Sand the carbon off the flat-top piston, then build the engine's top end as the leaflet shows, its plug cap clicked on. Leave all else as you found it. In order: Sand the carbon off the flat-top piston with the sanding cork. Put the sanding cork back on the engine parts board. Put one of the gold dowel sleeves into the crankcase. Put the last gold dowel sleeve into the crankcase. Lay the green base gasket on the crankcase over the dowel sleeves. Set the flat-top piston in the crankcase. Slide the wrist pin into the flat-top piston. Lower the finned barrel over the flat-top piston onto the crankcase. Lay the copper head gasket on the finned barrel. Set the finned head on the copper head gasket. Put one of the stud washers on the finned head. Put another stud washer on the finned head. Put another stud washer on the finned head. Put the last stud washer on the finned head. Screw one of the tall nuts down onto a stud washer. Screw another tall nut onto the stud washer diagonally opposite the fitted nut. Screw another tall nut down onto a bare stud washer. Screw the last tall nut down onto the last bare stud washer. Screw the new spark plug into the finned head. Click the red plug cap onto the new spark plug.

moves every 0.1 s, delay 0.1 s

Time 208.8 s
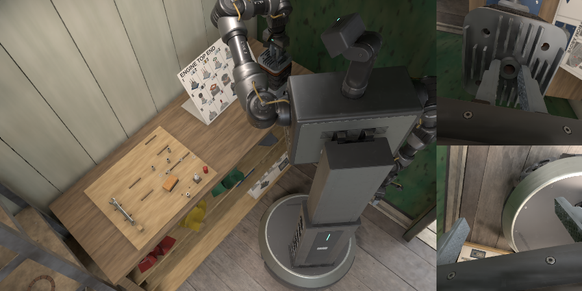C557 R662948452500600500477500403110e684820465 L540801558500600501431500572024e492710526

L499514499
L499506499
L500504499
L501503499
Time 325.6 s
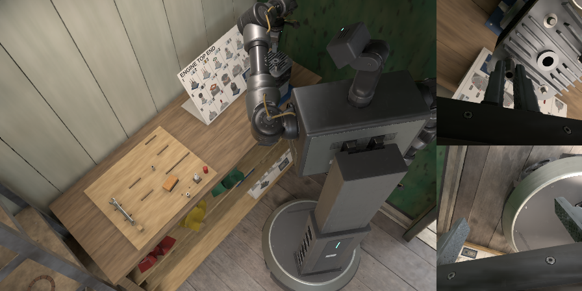C557 R663949451500600500487500401110e684820465 L541804571500600500469500405012e516714515

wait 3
L500500500500499500510
L500500500500500500509
L500500500500500500500
hold
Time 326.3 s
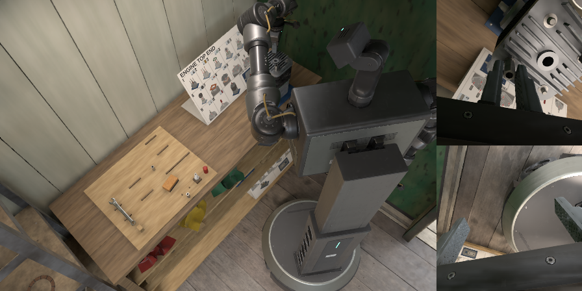C557 R664949451500600500487500401110e684820465 L541804571500600500469500405021e516714515

L500500500500498500500
L500500500500480500500
L500500500500457500500
L500501500500442500500
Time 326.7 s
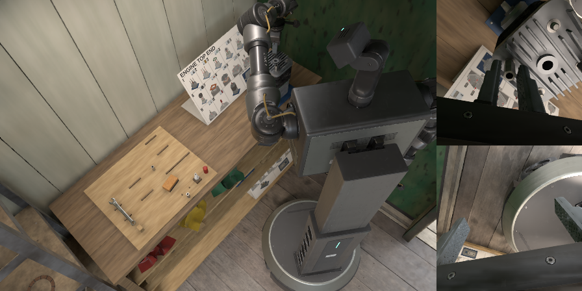C557 R664949451500600500487500401110e684820465 L541804571500600500487500401021e516714516

L500500500500438500500
L499500499500438500500e498509502
L499500499500438500500e499504501
L500500500500439500500e500501500
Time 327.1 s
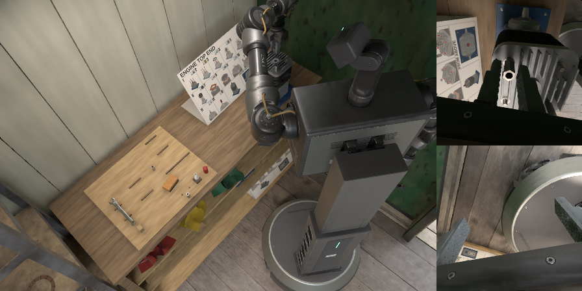C557 R664949451500600500487500401110e684820465 L541804571500600500575500434021e515719517

L500500500500439500500e501500500
L500499500500439500500e500500500
L500499500500438500500e500500500
L500500500500438500500e500500500
